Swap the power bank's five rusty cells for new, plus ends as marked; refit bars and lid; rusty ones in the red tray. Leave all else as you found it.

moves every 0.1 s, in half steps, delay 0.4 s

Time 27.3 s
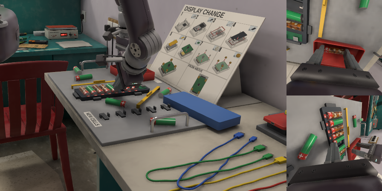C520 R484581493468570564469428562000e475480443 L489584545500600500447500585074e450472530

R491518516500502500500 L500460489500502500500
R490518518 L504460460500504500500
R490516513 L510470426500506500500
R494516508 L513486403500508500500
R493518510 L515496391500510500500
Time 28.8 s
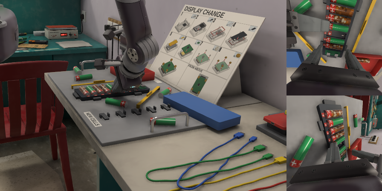C520 R483584497468569565469427562000e475483445 L494578511500600500455500589074e452466509

L499532502
L501524503
L499518502
L499512502500500500478
hold
hold
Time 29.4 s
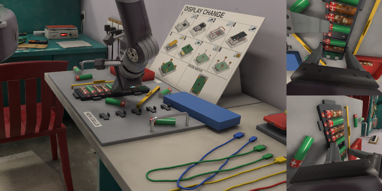C520 R483584497468569565469427562000e475483445 L494582510500600500455500589074e454470509

hold
L498502504
L498496504
L498488504
L498480504
L498472504
L499468502
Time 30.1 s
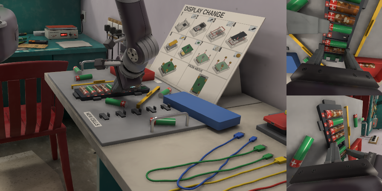C520 R483584497468569565469427562000e475483445 L494584510500600500455500589064e455471509

L495476502
L499486502
L498496504
hold
hold
